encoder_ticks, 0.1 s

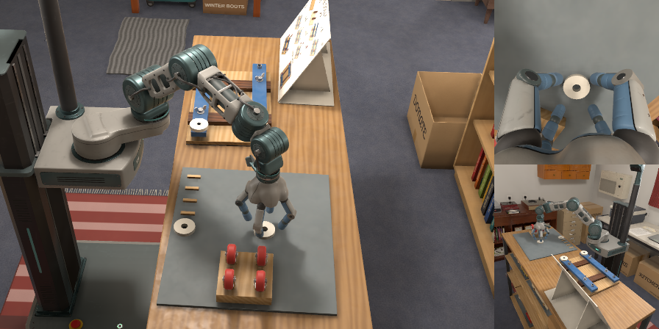R joints -23 68 42 73 0 65 -28, 553 -269 55, 0 0 -100, 96 -29 0, 72, tips 0 -46 157, 45 0 158, 0 45 158, -45 0 158. Torso joints 588. Base. Camera 496 -1451 1308, 0 75 -67, 100 2 2
1783,2818,2527,2876,2051,2789,1733,72,0,-46,157,45,0,158,0,45,158,-45,0,158,588,0,0,2048

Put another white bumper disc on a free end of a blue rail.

1779,2823,2551,2890,2050,2750,1733,72,0,-46,157,45,0,158,0,46,158,-45,0,158,588,0,0,2048
